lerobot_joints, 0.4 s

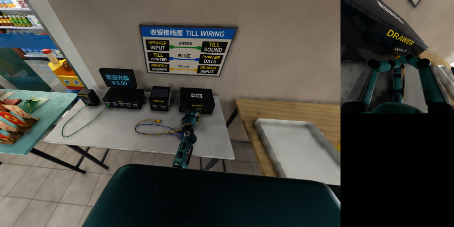R joints 108 21 74 -124 29 -147, -112 -624 862, -54 -82 -17, -84 53 12, 2, tips 0 0 144, 12 7 151, -12 7 151. Torso joints 595. Base. Head -85 50. Camera 37 -75 1488, 6 -64 -76, -100 -9 0
{"j1.pos": 107.6, "j2.pos": 20.7, "j3.pos": 73.6, "j4.pos": -123.7, "j5.pos": 29.5, "j6.pos": -146.8, "grip.pos": 1, "thumb_x.pos": 0.0, "thumb_y.pos": 0.2, "thumb_z.pos": 144.3, "index_x.pos": 11.9, "index_y.pos": 6.9, "index_z.pos": 150.9, "middle_x.pos": -11.6, "middle_y.pos": 6.7, "middle_z.pos": 151.0, "t1.pos": 595.0, "forward.pos": 0.0, "left.pos": 0.0, "turn_left.pos": 0.0, "pan.pos": -85.0, "tilt.pos": 49.9}

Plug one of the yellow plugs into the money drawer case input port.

{"j1.pos": 107.4, "j2.pos": 23.0, "j3.pos": 70.0, "j4.pos": -124.8, "j5.pos": 30.1, "j6.pos": -145.8, "grip.pos": 5, "thumb_x.pos": 0.0, "thumb_y.pos": 4.9, "thumb_z.pos": 140.8, "index_x.pos": -14.1, "index_y.pos": -8.1, "index_z.pos": 132.9, "middle_x.pos": 12.8, "middle_y.pos": -8.0, "middle_z.pos": 133.1, "t1.pos": 594.7, "forward.pos": -0.1, "left.pos": 0.0, "turn_left.pos": 0.0, "pan.pos": -84.9, "tilt.pos": 49.9}
